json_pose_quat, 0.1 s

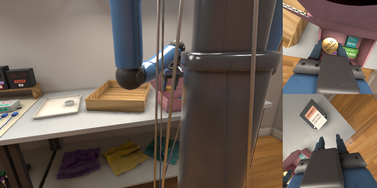R 466 -357 964, 38 -14 -91, -34 -94 0, 40. L 382 51 847, 30 9 -95, 28 -96 0, 51. Base. Camera -477 162 1121, 94 4 -34, 4 -100 -3
{"right": {"position": [0.466, -0.357, 0.964], "rotation": [0.037, 0.963, -0.170, 0.206], "gripper": 0.040}, "left": {"position": [0.382, 0.051, 0.847], "rotation": [0.023, -0.977, -0.142, -0.156], "gripper": 0.051}, "base": [0.000, 0.000, 0.000]}

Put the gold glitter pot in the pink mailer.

{"right": {"position": [0.465, -0.357, 0.964]}, "left": {"position": [0.404, 0.028, 0.842], "rotation": [0.019, -0.978, -0.136, -0.157], "gripper": 0.047}}
